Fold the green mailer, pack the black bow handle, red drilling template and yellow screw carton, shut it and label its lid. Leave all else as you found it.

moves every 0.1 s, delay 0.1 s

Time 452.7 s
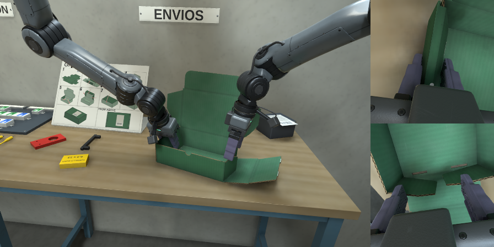C522 R541587410486599505545502589082e588482353 L493599442529589537589490456030e399507435

L495502500505499506490
L494502500504499507490
L491502500501499507490
L492503500500499506490
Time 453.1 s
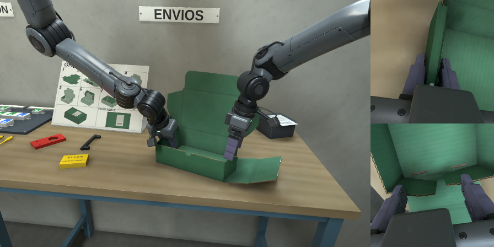C522 R541587410486599505545502589082e588482353 L492599442526586543589495455022e401506437

L494504500500499505490
L494504500500499507491
L494504500500500509491
L494504500500500510492
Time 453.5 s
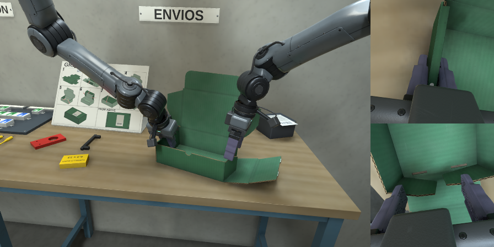C522 R541587410486599505545502589082e589482353 L491599443522586545590500456015e402506437

L495503500499499511492
L497503500499499509493
L498503500499500504493
L499503500499499498493
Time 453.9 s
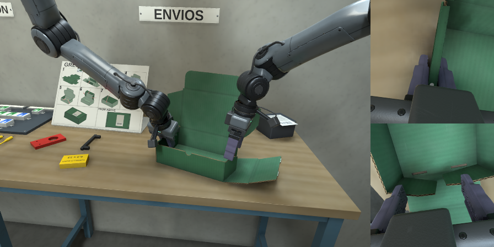C522 R541587410486599505545501589082e589482353 L491599443517586548589507455015e405507436

L500503500499499494500
L500503500499499496500
L499503500
hold
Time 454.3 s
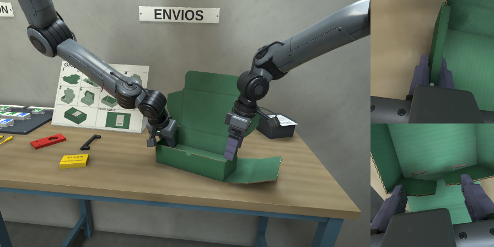C522 R541587410486599505545501589082e589482353 L491599443522586545590500456013e402507436

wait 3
R512494503508503500460 L499505500
R525480506515507502460 L499506500
R529480504510516505460
R525489503502526509460
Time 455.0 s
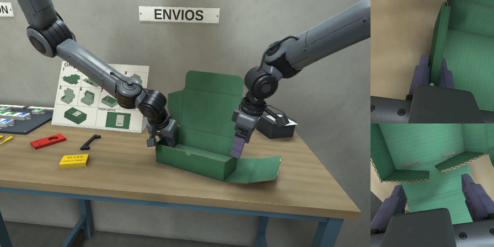C522 R548581408491598519552488584083e593478344 L491599443522587545590500456013e402507436

R524496501498530512460e519483478
R525498502498530512460
R525498502499530512466
R525498501498530512500
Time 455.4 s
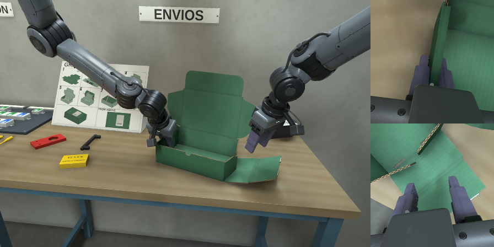C522 R558579405487594530586495552044e596470330 L491599443522586545590500456013e402507436

R526498502498530512500
R525499503499530512500
R526499502498529511500
R526499502498529511500
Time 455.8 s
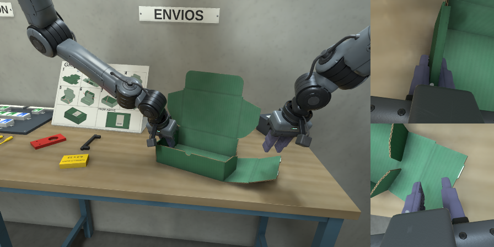C522 R569578401487590541599511507028e597465320 L491599443522586545590500456013e402507436

R525501503499530512500
R525506502498529512500 L499506499
R526517503494521511500
R524530503491511511500
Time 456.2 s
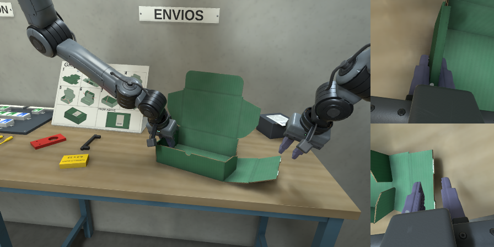C522 R580580397491586550590528466028e596462314 L491599443522587545590500456013e402507436

R516544503488503512500e485528519
R507550503486497512500
R491534503491496508500
R479515500497499504500
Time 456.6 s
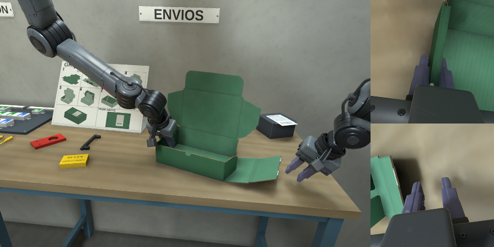C522 R585599397472586542580545460028e594474324 L491599443522586545590500456013e402507436

R484505498
hold
R501500500
hold
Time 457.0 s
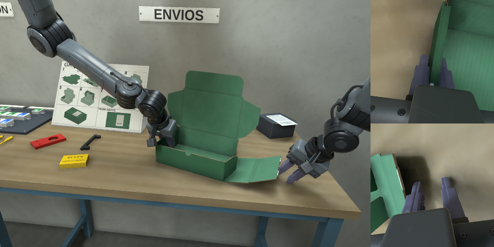C522 R580601399470586542579547460028e592478327 L491599443522586545590500456013e402507436

R499499500500499500530
R492492500
R485485500500500502500
R481481500
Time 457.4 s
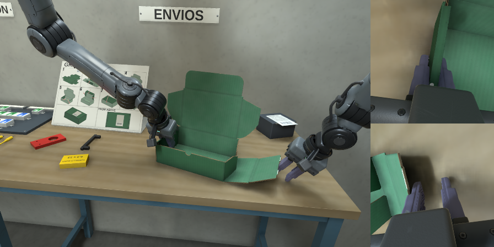C522 R578598400470585542579547461028e592477327 L491599443522586545590500456013e402507436

R476480500500500503500
R469475500500500505500
R463470500500500508500
R454473500500500510500
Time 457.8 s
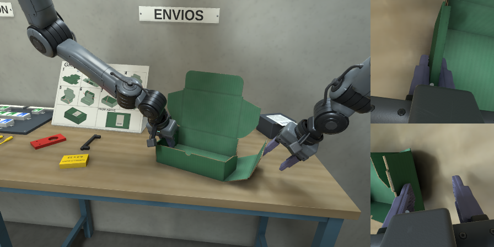C522 R569587405465582545576553462058e594473324 L491599443522586545590500456013e402507436

R454479499500500509500
R455487500 L499506499
R459495500500500502500e491511509
R467502500
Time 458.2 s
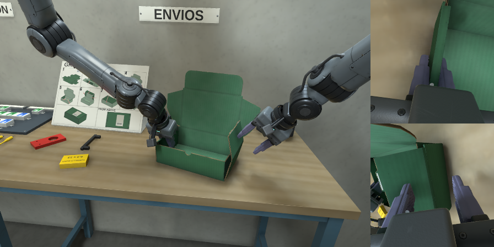C522 R551580414458577548571561465058e593474325 L491599443522586545590500456013e402507436

R476507500
R482511499500500498500
R485512499500500494500
R487513499500499490500
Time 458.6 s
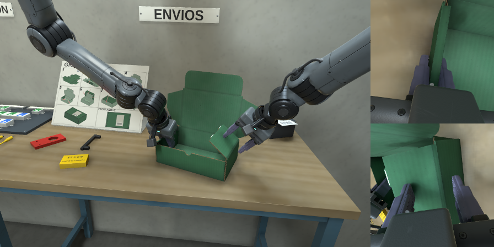C522 R542583418459578547572559464058e591480329 L491599443522586545590500456013e402507436

R489513499500499486500
R494510499499500483500
R496508499499500482500
R496509499500500482500
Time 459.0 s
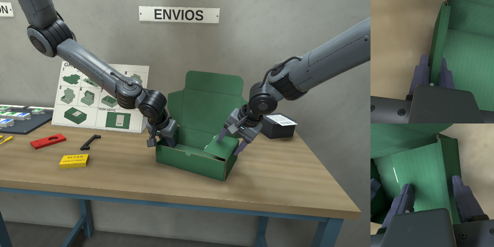C522 R539587419476589539582540459058e588484335 L491599443522586545590500456013e402507436

R497511499500500483500
R498514499500500485500
R498516499500500488500e482511512
R498516499500500494500
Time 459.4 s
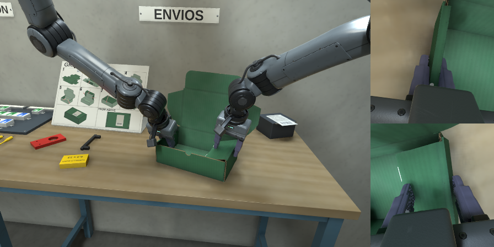C522 R538591420498596529589515456059e584489344 L491599443522586545590500456013e402507436

R499514499
R499510498
hold
R499503498500500500497
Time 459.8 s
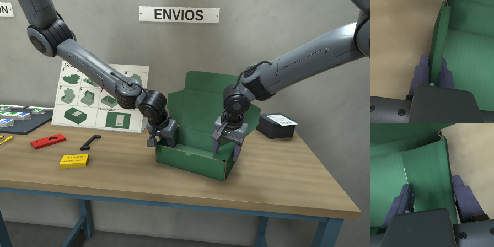C522 R538595420501596527589512456059e582492347 L491599443522586545590500456013e402506436

R499502498499500500496
R499502499499500501509
hold
R499502499500500501490
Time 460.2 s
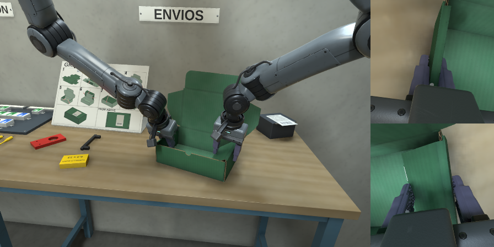C522 R539595420501596527589511456056e582492347 L491599443522586545590500456013e402507436

hold
R499502498500500500490
R499502498500500500490
R496501499500500502506
